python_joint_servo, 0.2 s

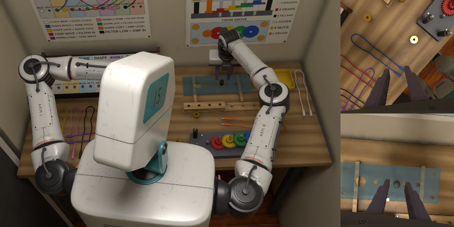R joints 96 19 -106 51 -82 72 -153, 668 -189 67, 20 1 -98, 8 -100 0, 36. L joints 110 26 -95 114 107 -86 52, 360 60 148, 0 0 -100, -57 -82 0, 36. Torso joints 362. Base. Camera -299 -128 1178, 56 10 -82, 13 -99 -3
right.servo_j([1.680, 0.336, -1.854, 0.889, -1.428, 1.263, -2.675])
right.gripper.move(0.036)
left.servo_j([1.911, 0.451, -1.661, 1.983, 1.874, -1.502, 0.907])
left.gripper.move(0.036)
torso.move(0.362)
base.move(0.000, 0.000, 0.000)

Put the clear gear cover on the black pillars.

right.servo_j([1.648, 0.337, -1.860, 0.891, -1.442, 1.231, -2.670])
